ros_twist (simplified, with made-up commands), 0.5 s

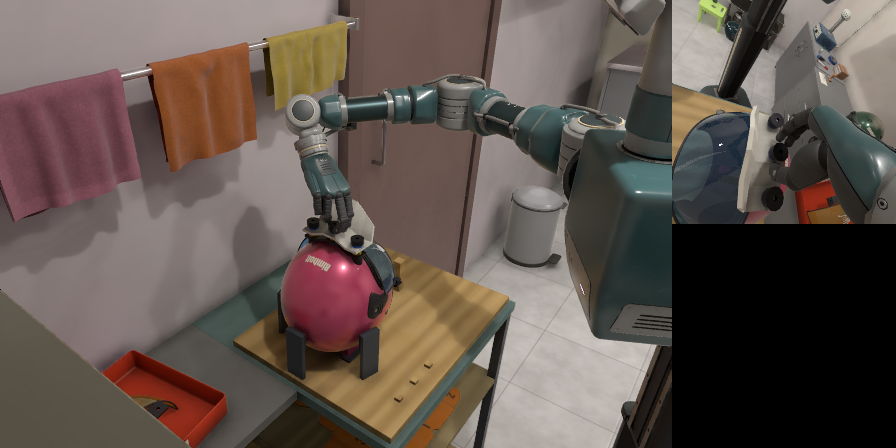R 487 -299 1096, 1 1 -100, -64 77 0, 32, tips 15 24 124, 24 70 126, 6 71 125, -10 40 66, -22 39 59. Base. Camera 330 646 1639, 14 -86 -50, -99 -16 0

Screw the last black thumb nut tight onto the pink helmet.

twist: {linear: {x: 0.001, y: 0.001, z: 0.002}, angular: {x: 0.00, y: 0.01, z: 1.05}}
gripper: {position: 0.032}
thumb: {thumb_x: 0.000, thumb_y: 0.000, thumb_z: 0.000}
index: {index_x: 0.000, index_y: 0.000, index_z: 0.000}
middle: {middle_x: 0.000, middle_y: 0.000, middle_z: 0.000}
ring: {ring_x: 0.000, ring_y: 0.000, ring_z: 0.000}
little: {little_x: 0.000, little_y: 0.000, little_z: 0.000}
cmd_vel: {linear: {x: 0.000, y: 0.000}, angular: {z: 0.000}}
